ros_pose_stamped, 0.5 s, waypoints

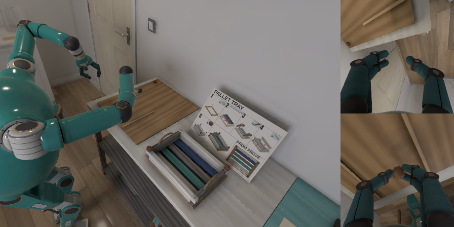R 523 70 891, 1 -1 -100, -30 -95 1, 17, tips 0 -17 145, 12 17 146, -12 17 146. L 403 317 997, 35 8 -93, -92 21 -33, 38, tips 0 28 145, 12 -27 147, -12 -27 147. Base. Camera 185 -822 1683, 45 61 -66, 85 -51 10
right_pose: {position: {x: 0.5227, y: 0.0696, z: 0.8905}, orientation: {x: 0.988, y: -0.153, z: 0.006, w: 0.004}}
right_gripper: {position: 0.0170}
right_thumb: {thumb_x: 0.0000, thumb_y: -0.0169, thumb_z: 0.1448}
right_index: {index_x: 0.0115, index_y: 0.0174, index_z: 0.1461}
right_middle: {middle_x: -0.0115, middle_y: 0.0170, middle_z: 0.1461}
left_pose: {position: {x: 0.4030, y: 0.3170, z: 0.9965}, orientation: {x: -0.624, y: 0.759, z: -0.083, w: 0.165}}
left_gripper: {position: 0.0378}
left_thumb: {thumb_x: 0.0000, thumb_y: 0.0280, thumb_z: 0.1454}
left_index: {index_x: 0.0115, index_y: -0.0268, index_z: 0.1467}
left_middle: {middle_x: -0.0115, middle_y: -0.0269, middle_z: 0.1465}
base: {forward: 0.0000, left: 0.0000, turn_left: 0.000}

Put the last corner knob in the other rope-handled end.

right_pose: {position: {x: 0.5233, y: 0.0694, z: 0.8901}, orientation: {x: 0.988, y: -0.153, z: 0.005, w: 0.004}}
right_gripper: {position: 0.0021}
right_thumb: {thumb_x: 0.0000, thumb_y: -0.0003, thumb_z: 0.1376}
right_index: {index_x: 0.0115, index_y: 0.0057, index_z: 0.1420}
right_middle: {middle_x: -0.0115, middle_y: 0.0040, middle_z: 0.1412}
left_pose: {position: {x: 0.4038, y: 0.3167, z: 0.9964}, orientation: {x: -0.624, y: 0.759, z: -0.083, w: 0.165}}
left_gripper: {position: 0.0379}
left_thumb: {thumb_x: 0.0000, thumb_y: 0.0281, thumb_z: 0.1453}
left_index: {index_x: 0.0115, index_y: -0.0275, index_z: 0.1469}
left_middle: {middle_x: -0.0115, middle_y: -0.0272, middle_z: 0.1466}
base: {forward: 0.0222, left: 0.0298, turn_left: -0.208}
